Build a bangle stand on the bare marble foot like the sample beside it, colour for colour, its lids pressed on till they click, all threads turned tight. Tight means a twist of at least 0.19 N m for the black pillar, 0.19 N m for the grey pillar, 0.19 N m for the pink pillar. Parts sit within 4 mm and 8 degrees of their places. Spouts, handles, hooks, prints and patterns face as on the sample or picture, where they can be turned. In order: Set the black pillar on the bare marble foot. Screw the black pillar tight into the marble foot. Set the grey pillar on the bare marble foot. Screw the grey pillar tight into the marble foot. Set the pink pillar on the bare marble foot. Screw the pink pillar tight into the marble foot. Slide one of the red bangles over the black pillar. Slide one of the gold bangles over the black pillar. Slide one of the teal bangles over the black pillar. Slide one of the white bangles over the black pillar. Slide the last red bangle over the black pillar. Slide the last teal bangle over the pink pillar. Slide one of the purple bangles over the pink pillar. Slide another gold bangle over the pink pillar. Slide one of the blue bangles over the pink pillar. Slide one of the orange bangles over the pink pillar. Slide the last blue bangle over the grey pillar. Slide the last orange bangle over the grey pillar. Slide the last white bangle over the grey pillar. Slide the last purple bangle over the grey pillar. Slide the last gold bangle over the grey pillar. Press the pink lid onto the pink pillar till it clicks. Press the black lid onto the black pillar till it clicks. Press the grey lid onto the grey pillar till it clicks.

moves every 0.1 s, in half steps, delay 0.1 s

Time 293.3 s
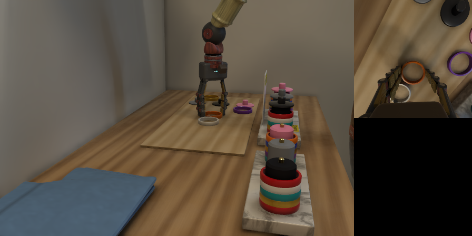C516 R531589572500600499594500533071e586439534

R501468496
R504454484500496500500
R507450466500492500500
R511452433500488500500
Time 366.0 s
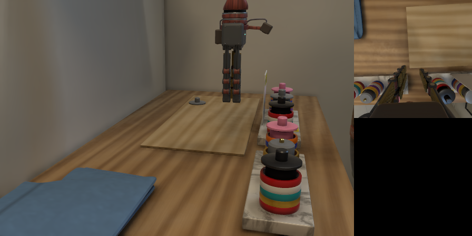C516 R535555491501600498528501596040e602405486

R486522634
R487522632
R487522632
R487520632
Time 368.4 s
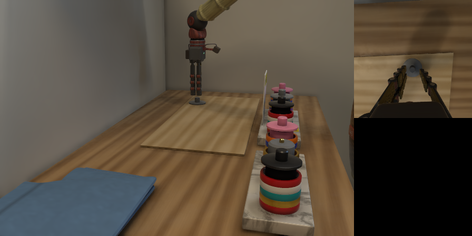C516 R521580627501600499528501596040e587465558

hold
hold
R502496494
hold
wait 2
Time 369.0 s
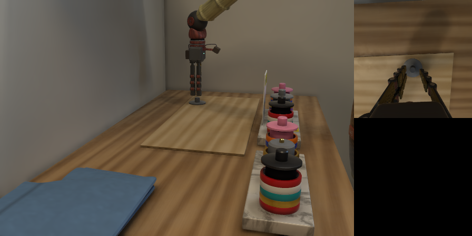C516 R521580627501600499528501596040e587465558

R501504496
R501512496
R501524496
R501528496
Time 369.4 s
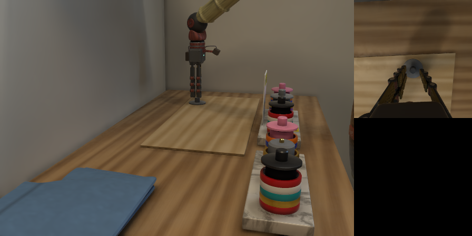C516 R520582627501600499528501596040e586466558

R502524494
R501512496
R503502499
R503498497
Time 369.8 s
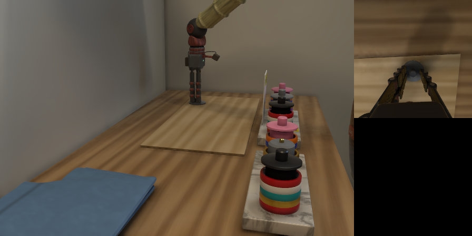C516 R520588627501600499528501596040e586470559

hold
hold
R503496497502500501470
hold
R501494496500500500500
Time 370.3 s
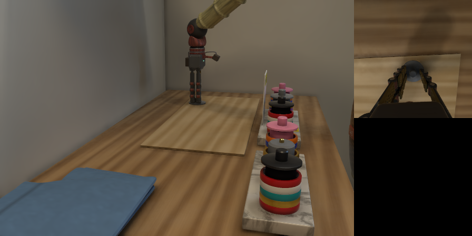C516 R520588627500600500528500596040e586470559

R501494498
hold
hold
hold
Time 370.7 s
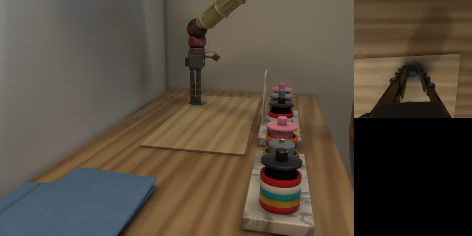C516 R520588627501600499528500596030e586470559

hold
hold
hold
R503494497
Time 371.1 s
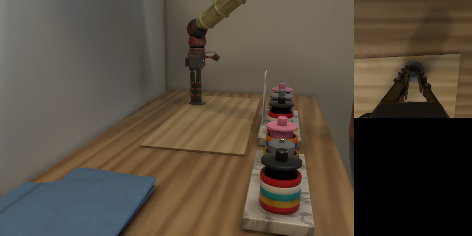C516 R520588627501600500528500596020e586470559

R503482497
R504468491
R506454468
R511452440
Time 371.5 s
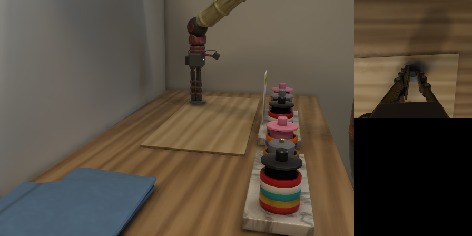C516 R520585626500600500528500596020e586467558

R517454408
R521460381
R522466371
R521470369
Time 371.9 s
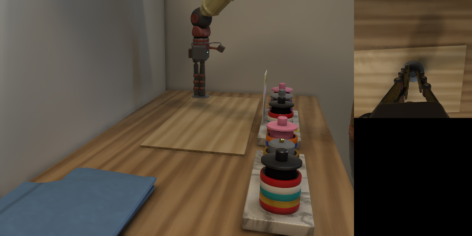C516 R523576608500600501528500596020e588447548

R523472369
R523470369
R524470368
R522470367
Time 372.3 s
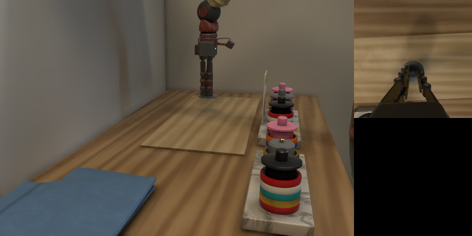C516 R528571581500600501528499596020e591430533

R521470369
R521470369
R521470369
R521470369
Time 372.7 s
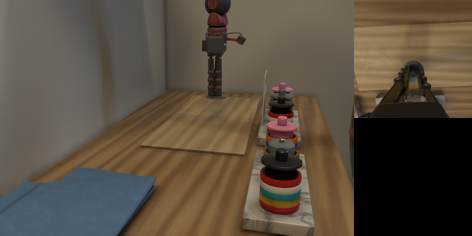C516 R532565553500600501528499596020e595418517

R521470369
R521470369
R521470369
R523470369
